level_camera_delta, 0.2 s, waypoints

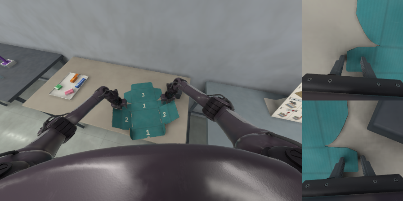R 123 773 452, -12 99 8, 98 11 15, 40. L -238 773 398, 9 99 12, 98 -10 14, 40. Base. Camera 789, 0 85 52, 100 0 0

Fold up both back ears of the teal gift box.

R486501496500500500499 L514501501
